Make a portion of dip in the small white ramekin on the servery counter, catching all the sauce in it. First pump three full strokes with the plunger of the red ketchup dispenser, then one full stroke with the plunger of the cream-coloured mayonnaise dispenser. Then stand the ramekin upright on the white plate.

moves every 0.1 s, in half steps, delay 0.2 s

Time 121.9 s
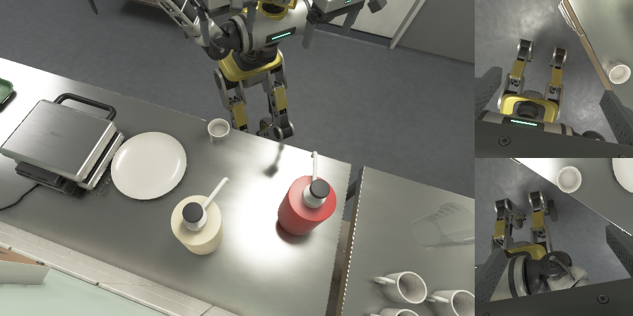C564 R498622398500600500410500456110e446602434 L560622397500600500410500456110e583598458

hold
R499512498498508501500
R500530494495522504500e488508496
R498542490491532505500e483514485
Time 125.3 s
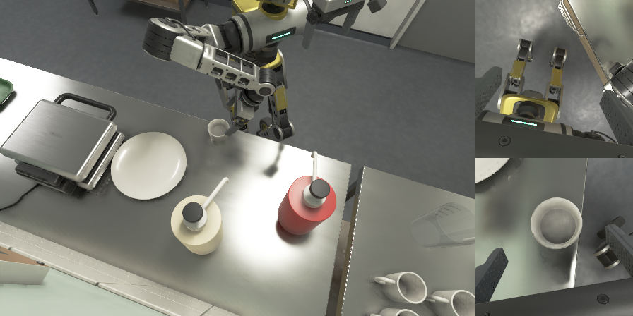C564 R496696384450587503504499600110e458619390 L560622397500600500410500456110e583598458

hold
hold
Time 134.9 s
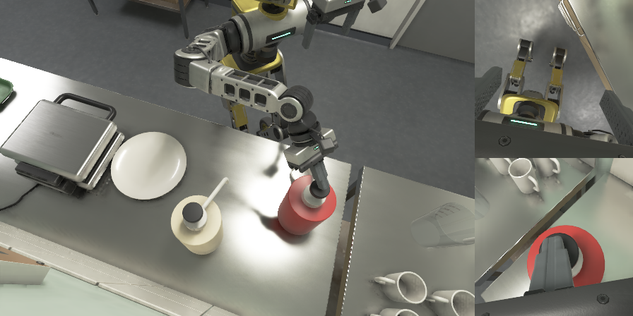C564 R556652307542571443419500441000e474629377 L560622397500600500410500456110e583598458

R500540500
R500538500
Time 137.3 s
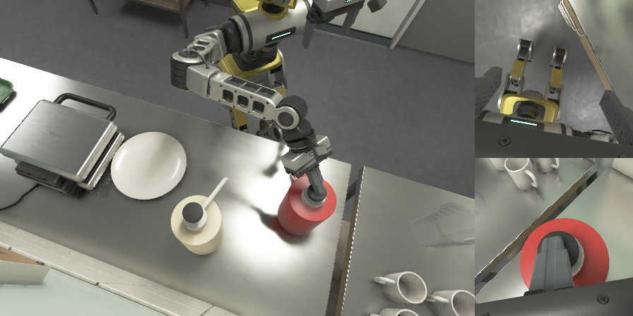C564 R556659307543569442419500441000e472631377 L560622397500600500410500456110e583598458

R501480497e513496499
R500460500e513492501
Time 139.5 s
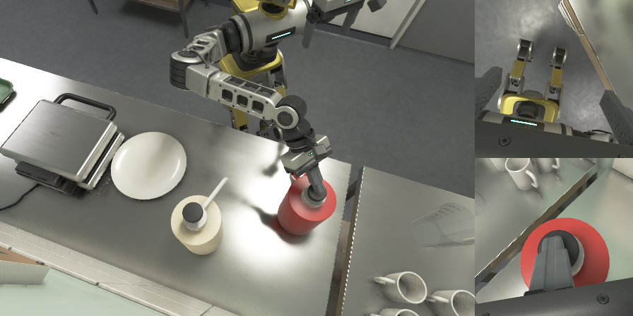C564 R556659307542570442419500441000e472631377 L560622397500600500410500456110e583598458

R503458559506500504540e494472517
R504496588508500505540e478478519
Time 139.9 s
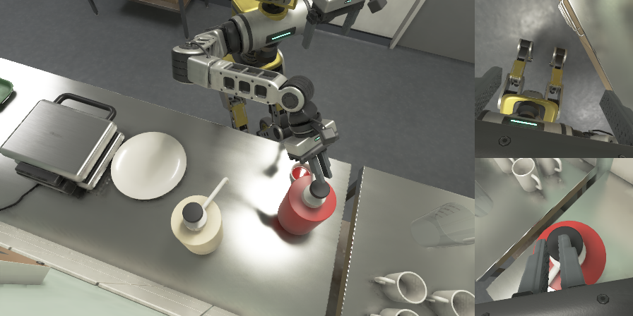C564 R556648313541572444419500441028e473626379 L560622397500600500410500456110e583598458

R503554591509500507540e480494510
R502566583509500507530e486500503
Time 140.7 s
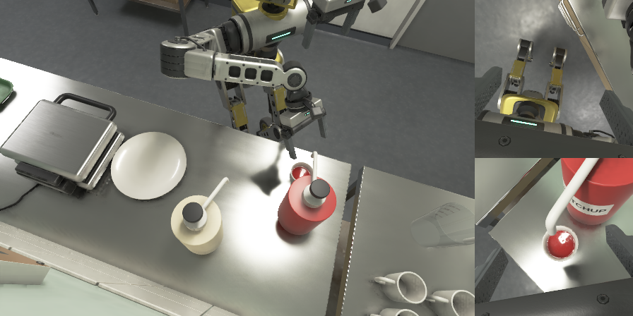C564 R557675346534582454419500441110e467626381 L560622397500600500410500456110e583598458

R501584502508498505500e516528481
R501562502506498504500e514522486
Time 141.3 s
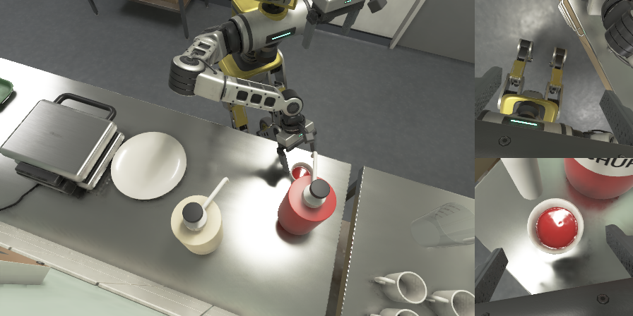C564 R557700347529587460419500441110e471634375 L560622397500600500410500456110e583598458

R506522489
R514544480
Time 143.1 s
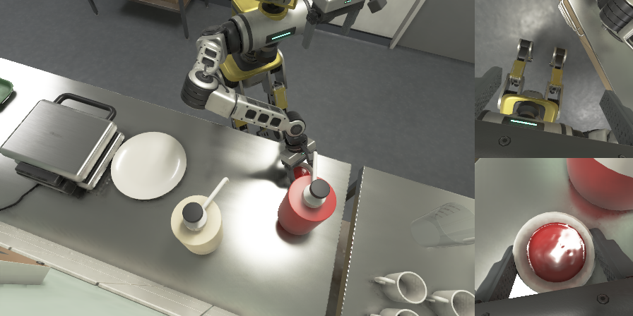C564 R562715340530587460419500441076e479642371 L560622397500600500410500456110e583598458

R493490505
R480478510500502500500
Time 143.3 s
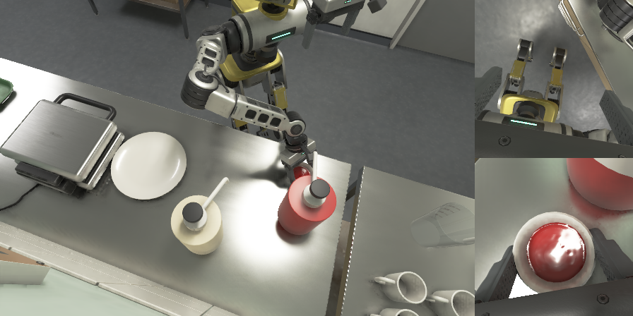C564 R562715340530587460419500441076e479642371 L560622397500600500410500456110e583598458

R455472507500506500500
R431476499500512500500
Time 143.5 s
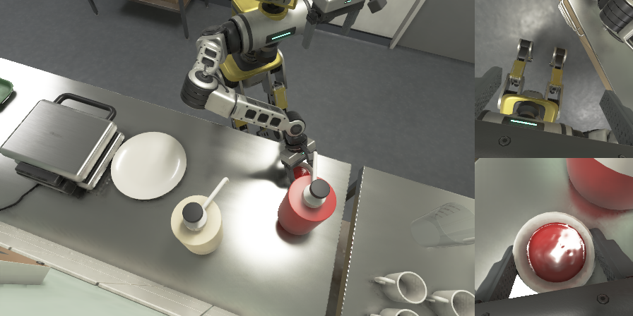C564 R561715340529587460419500441076e478641371 L560622397500600500410500456110e583598458

R415486486500516500500
R407494476500520500500e435490525
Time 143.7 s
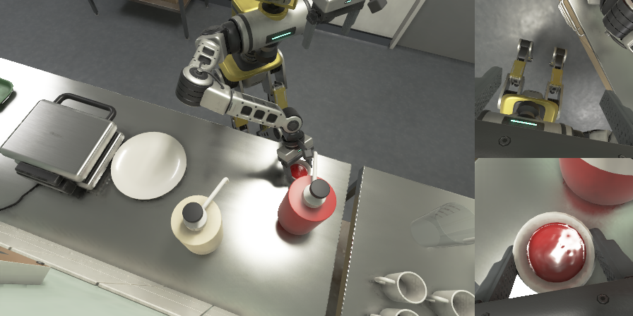C564 R557712341529587459418500442076e474639372 L560622397500600500410500456110e583598458

R406498472500522500500e437492526
R406498472500522500500e443486531
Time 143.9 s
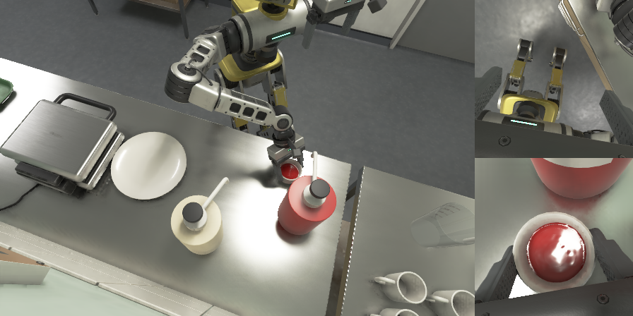C564 R548710340526587457415500447076e466639374 L560622397500600500410500456110e583598458

R406500472501522502500e443494531
R406500472501522502500e441510529
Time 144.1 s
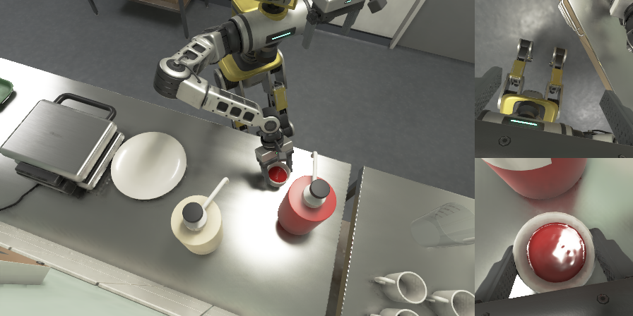C564 R538710336523586455411500454076e459638377 L560622397500600500410500456110e583598458

R406500472500522500500e439520530
R406500472500520500500e441524531
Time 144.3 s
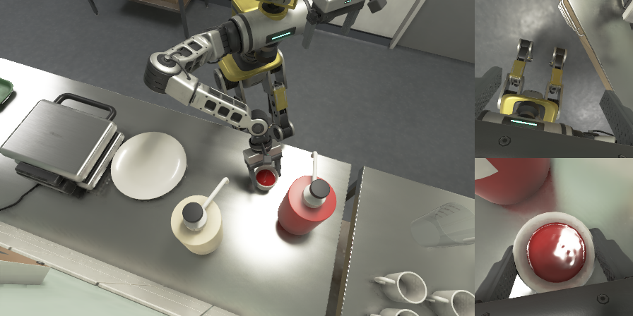C564 R527710333519587454408500462076e453637381 L560622397500600500410500456110e583598458

R409502469500520500500e449528528
R418508465500520500500e461528522
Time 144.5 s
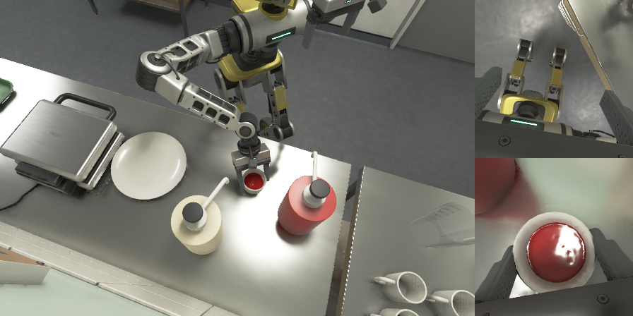C564 R520710331516587453405500467076e446639384 L560622397500600500410500456110e583598458

R440516461499514503500
R464520462
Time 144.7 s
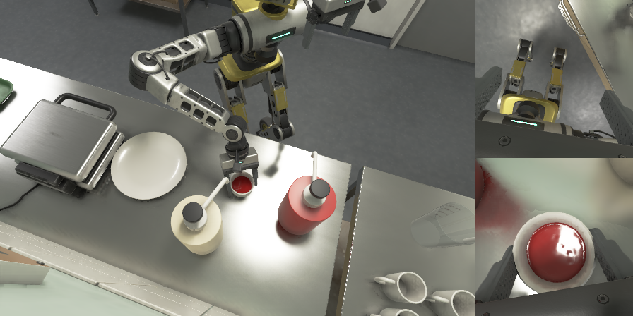C564 R510710328513587452403501474076e440642387 L560622397500600500410500456110e583598458

R485520473
R498516488
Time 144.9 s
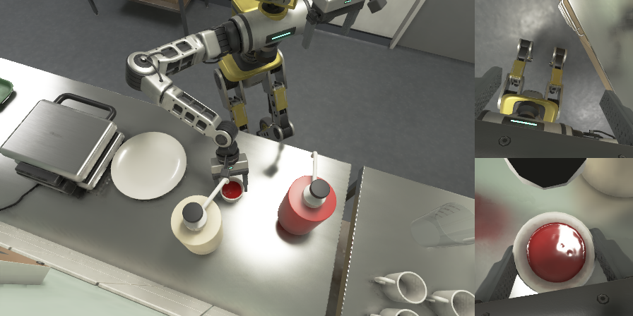C564 R500712322509587451402500482076e438644388 L560622397500600500410500456110e583598458

R501508497
hold
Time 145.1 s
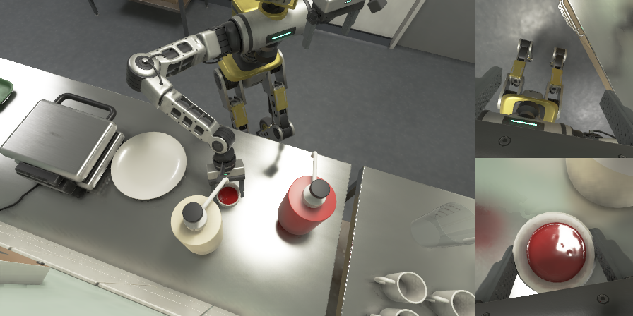C564 R498714319509587451402500482076e438645387 L560622397500600500410500456110e583598458

hold
R500502500502500499534
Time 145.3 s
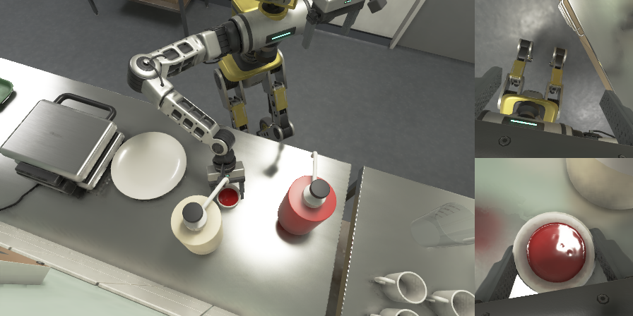C564 R498715319509587451402500482076e439645387 L560622397500600500410500456110e583598458

hold
R500502500500500500500
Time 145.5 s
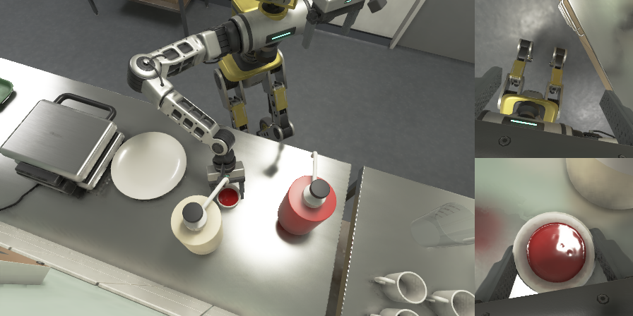C564 R498715319509587451402500482076e439645387 L560622397500600500410500456110e583598458

hold
R499496503
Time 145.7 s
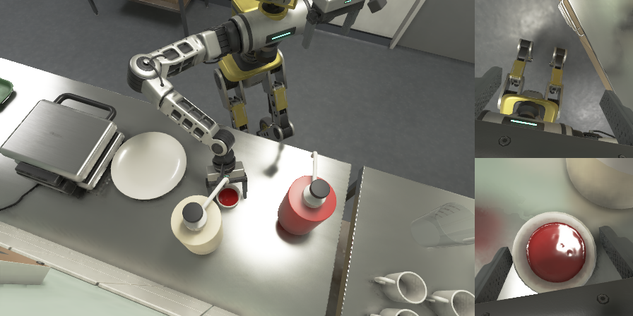C564 R498715319509587451402500482110e439645387 L560622397500600500410500456110e583598458

R498482516
R495464532
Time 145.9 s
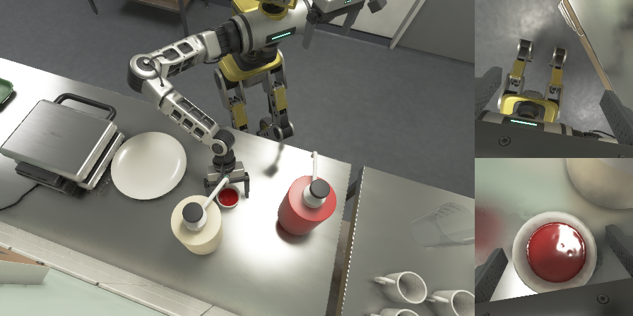C564 R498716319509587451402500482110e439645387 L560622397500600500410500456110e583598458

R493442548
R492424557
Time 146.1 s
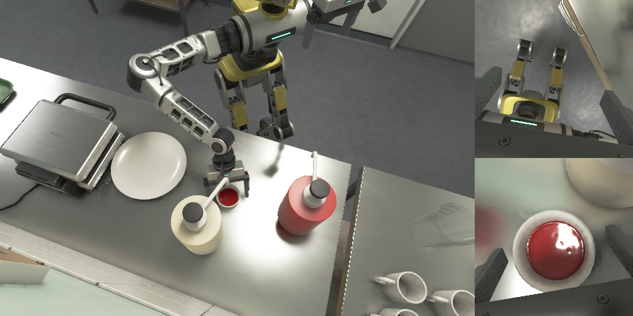C564 R498715319509587451402500482110e438645388 L560622397500600500410500456110e583598458

R492410552e466510535
R493402542
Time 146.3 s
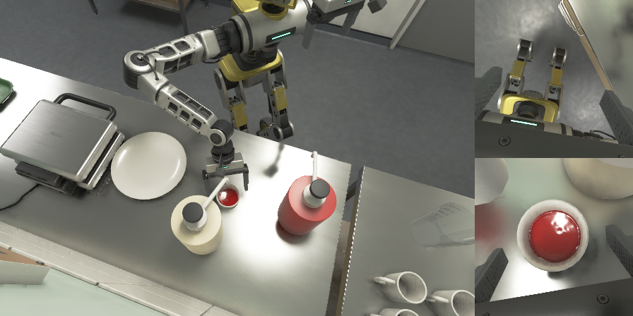C564 R497708325509587451402500482110e434645391 L560622397500600500410500456110e583598458

R496396527
R497392514
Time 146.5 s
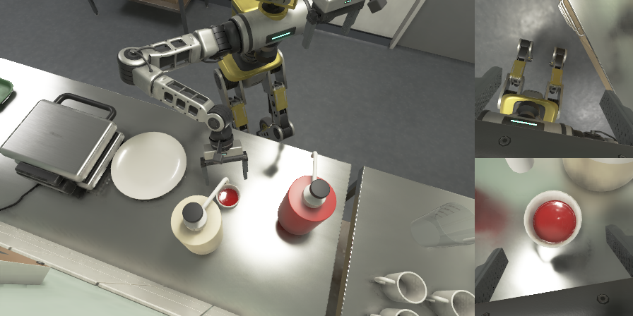C564 R496698331509586451402500482110e430647395 L560622397500600500410500456110e583598458

R493392498
R490394485
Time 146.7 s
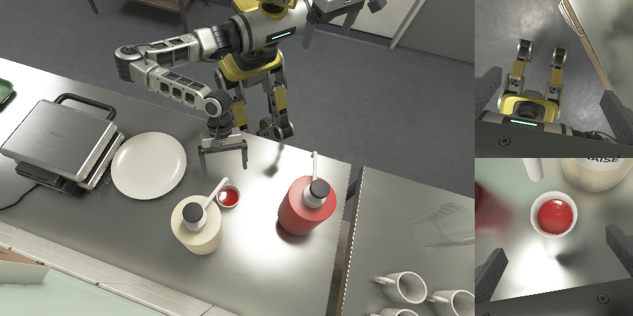C564 R496690334509587451402500482110e428645397 L560622397500600500410500456110e583597458

R484400465e524458495
R477410447500500500460
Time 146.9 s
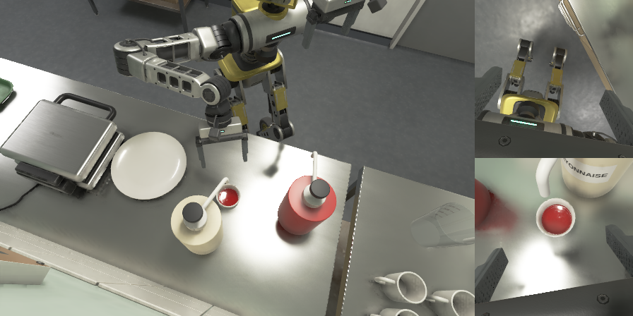C564 R495676334509587451402500482110e429641398 L560622397500600500410500456110e583597458

R470428428500500500460
R467444416498500501460
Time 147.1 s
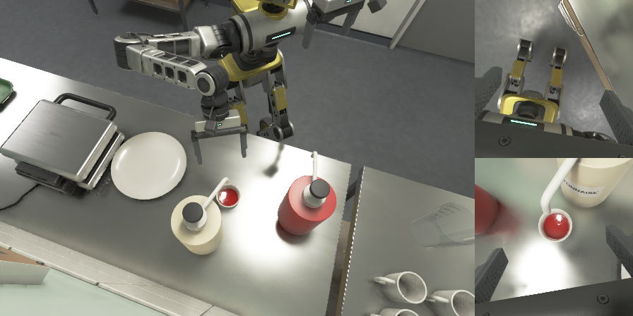C564 R494665331509587451402500482110e432636398 L560622397500600500410500456110e583597458

R465460409498500501460
R463470400498502501460
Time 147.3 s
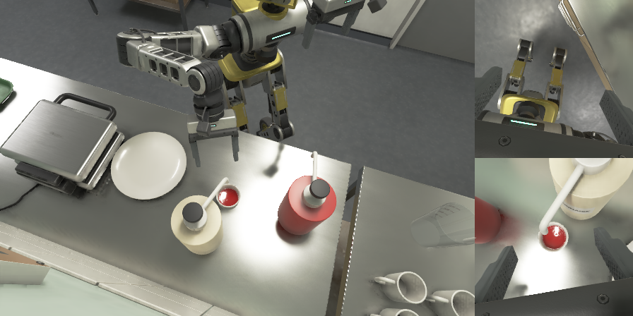C564 R490656324509587451402501482071e435632397 L560622397500600500410500456110e583597458

R463478399498502501468
R465484404498500501500
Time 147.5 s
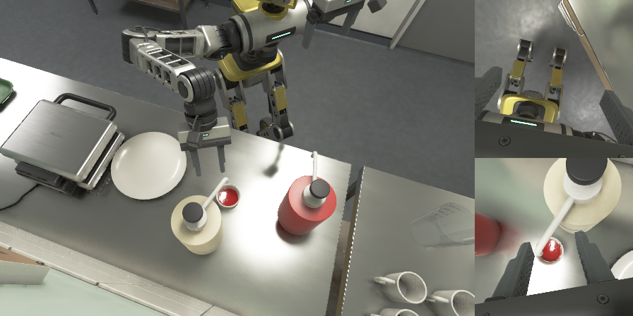C564 R487652314509587451402500482032e440629394 L560622397500600500410500456110e583597458

R471500425
R480516450
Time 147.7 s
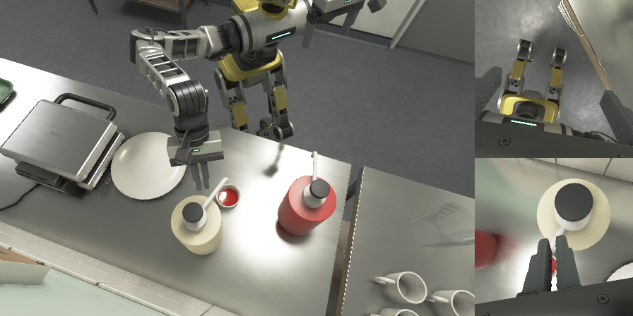C564 R483649303509587451402500482000e447627390 L560622397500600500410500456110e583597458

R488516475
R496506491
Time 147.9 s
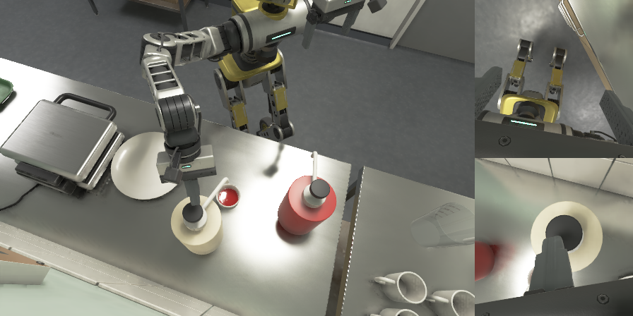C564 R480649295509587452402500482000e454627386 L560622397500600500410500456110e583597458

hold
hold
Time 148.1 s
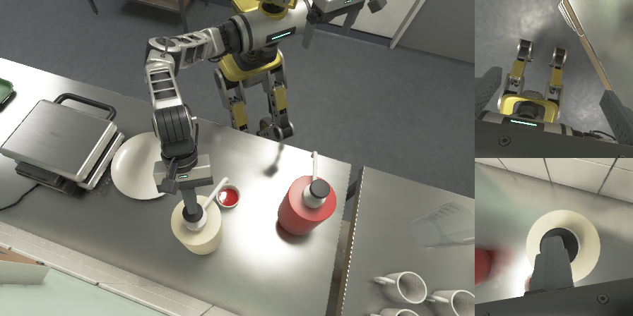C564 R479650291509587451402500482000e456628384 L560622397500600500410500456110e583597458

R498512501
R498524501
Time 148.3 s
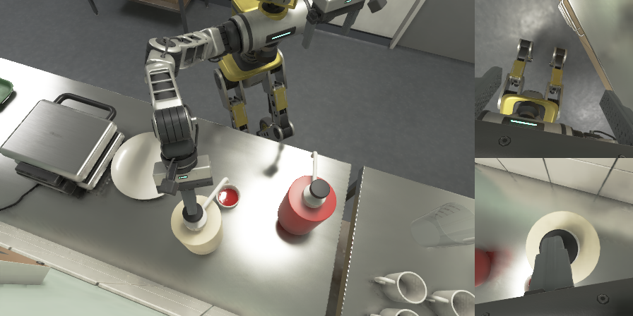C564 R479650291509587451402500482000e456628384 L560622397500600500410500456110e583597458

R499532498
R501534497
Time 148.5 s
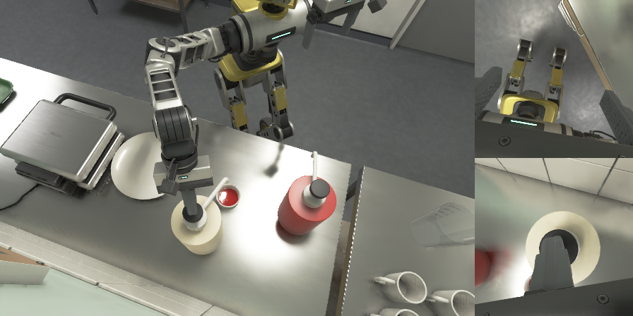C564 R479651291509587451402500482000e456628384 L560622397500600500410500456110e583597458

R500536500e484518498
R500538500
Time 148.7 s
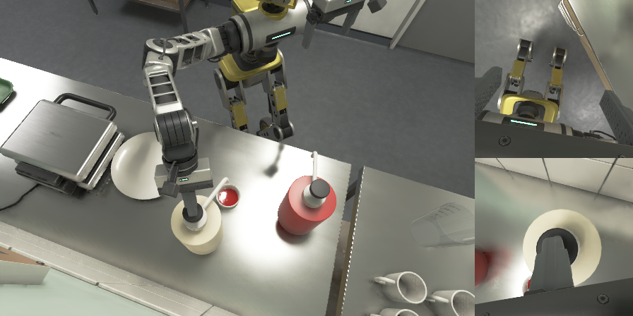C564 R479654291509586451402500482000e454629384 L560622397500600500410500456110e583597458

R500536500
R500530500
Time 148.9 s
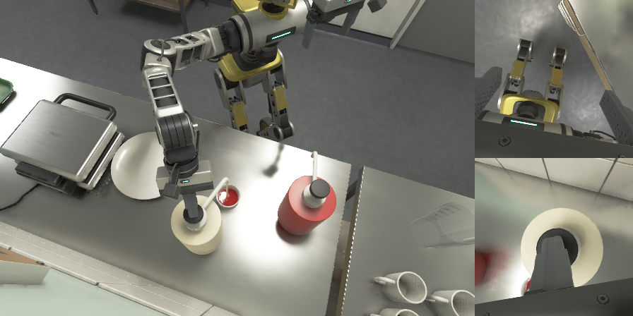C564 R479656291509586450402500482000e452630384 L560622397500600500410500456110e583597458

R500524500
hold
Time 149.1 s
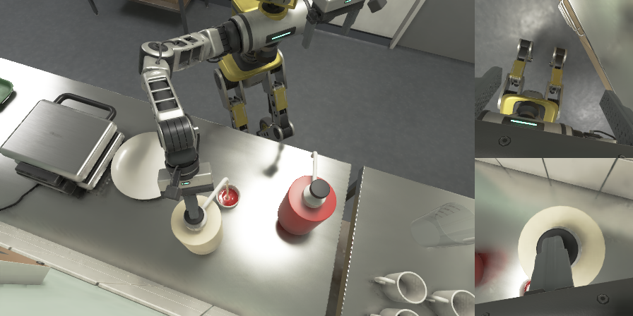C564 R479660291509586450402500482000e451632384 L560622397500600500410500456110e583598458

hold
hold
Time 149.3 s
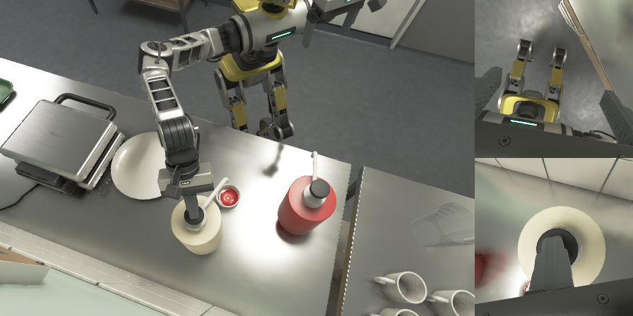C564 R479660291509585449402500482000e450632385 L560622398500600500410500456110e583598458

R500500500
R501472502
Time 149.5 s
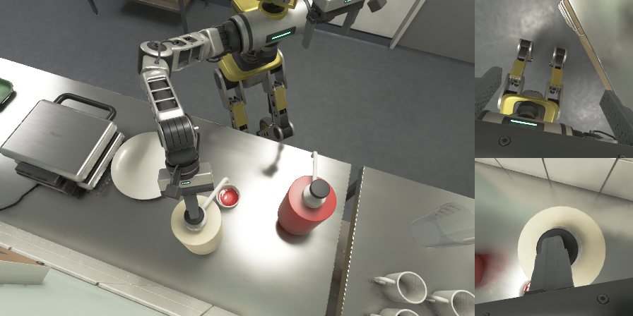C564 R479660291509585449402500482000e450632385 L560622397500600500410500456110e583598458

R506440515
R513430534503500501540
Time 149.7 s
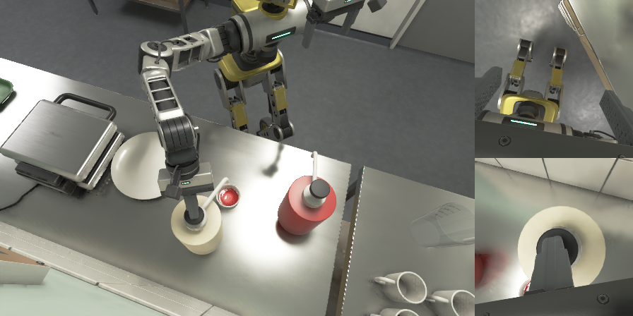C564 R479659291509586449402500482000e451631384 L560622397500600500410500456110e583598458

R524458562502500499540
R533496584502500499540e441500540
